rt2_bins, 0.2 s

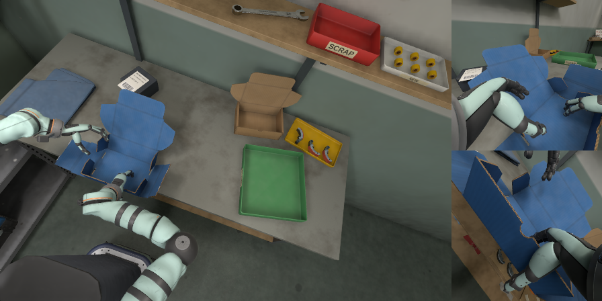R 472 -35 864, 3 -6 -100, 99 14 2, 81, tips 13 -8 104, 18 87 105, 3 86 106. L 559 94 964, -26 -63 -73, -92 39 -1, 64, tips 13 -1 104, 18 -77 105, 3 -77 105. Base. Camera 336 -354 1757, 43 0 -90, 30 -94 15

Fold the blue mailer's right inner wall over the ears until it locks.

0 128 128 128 128 128 128 0 128 128 128 128 128 128 128 129 128 131 132 128 107 138 142 52 128 128 128 128 128 128 128 128 128 128 128 128
